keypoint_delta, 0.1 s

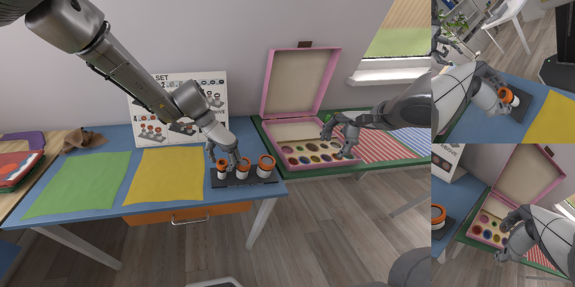R 361 333 361, 0 100 0, 3 0 100, 60, tips 12 13 134, 26 89 135, 7 89 136, -11 44 71. L 19 404 348, 0 100 0, -89 0 45, 43, tips 14 -21 134, 25 -80 135, 7 -80 135, -11 -44 69. Base. Head -8 42. Camera 1250, 0 67 74, 100 0 0

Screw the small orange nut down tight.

R500500500500500496501500505t500500501i500500500m500500500r500499500 L501500500500500487500500513t500499500i500500500m500500500r500500501 B500500500 E501500
